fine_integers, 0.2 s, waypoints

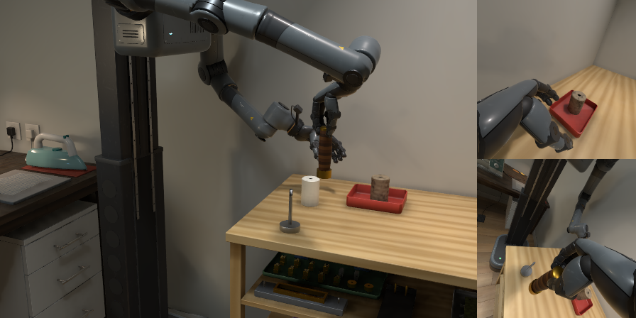R 582 -38 305, -1 0 -100, -83 56 1, 20, tips 18 30 123, 25 64 125, 6 68 124, -14 61 121. L 475 293 139, 64 -27 -72, -39 -92 0, 77, tips 17 0 123, 28 -93 125, 6 -93 125, -17 -93 121. Base. Camera 1063 -1261 601, -50 82 -28, 86 52 0
58203,-3805,30513,14751,-27663,-40,1960,1758,2987,12265,2508,6433,12462,560,6761,12374,-1381,6071,12063,47516,29278,13943,27255,-5497,11010,7652,1706,6,12325,2776,-9256,12464,560,-9337,12460,-1674,-9310,12076,0,0,0

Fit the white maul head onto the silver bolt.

58186,-3790,30652,14759,-27681,-32,473,2367,6782,10372,2308,3730,11258,560,5327,11787,-1335,6069,12065,42458,26610,14029,26924,-6026,10968,7676,1693,77,12303,2782,-9346,12470,560,-9353,12475,-1631,-9333,12074,11,-4,-4
